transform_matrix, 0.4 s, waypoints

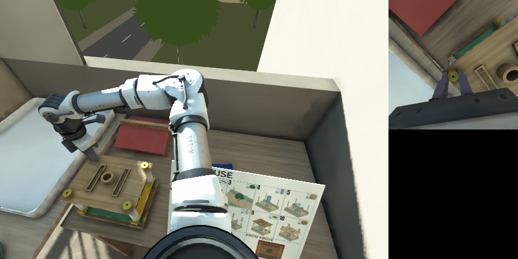R 592 408 174, 0 0 -100, -51 -86 0, 23. Base. Camera 249 7 713, 68 6 -73, 9 -100 0
matrix: 0.859 -0.512 0.004 0.592 -0.512 -0.859 0.001 0.408 0.003 -0.003 -1.000 0.174; gripper: 0.023
base: 0.000 0.000 0.000

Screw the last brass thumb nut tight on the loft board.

matrix: 0.727 -0.687 0.003 0.592 -0.687 -0.727 0.003 0.408 0.000 -0.004 -1.000 0.174; gripper: 0.038
